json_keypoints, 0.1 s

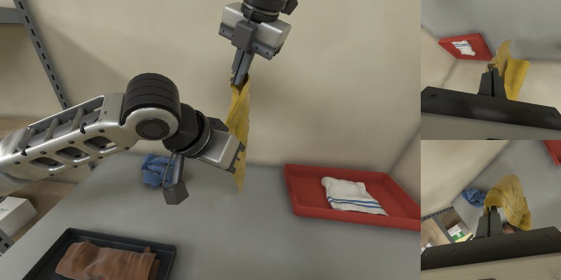R 530 -108 423, 37 14 -92, -57 -75 -35, 2. L 407 -81 279, 36 -57 -74, 73 67 -16, 2. Base. Head -6 32. Camera 129 -9 512, 85 -8 -52, -10 -100 0
{"right": {"points": [485.2, -125.7, 532.8, 536.1, -100.3, 426.6, 523.6, -116.7, 419.0]}, "left": {"points": [363.8, -12.6, 368.6, 414.8, -73.2, 277.7, 398.7, -87.8, 281.2]}, "base": [0.0, 0.0, 0.000], "head": [-0.100, 0.552]}

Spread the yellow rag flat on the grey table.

{"right": {"points": [491.7, -119.6, 526.3, 544.8, -96.0, 420.8, 531.6, -108.8, 413.2]}, "left": {"points": [362.5, -8.5, 375.8, 413.3, -64.0, 281.7, 399.6, -78.2, 284.9]}}
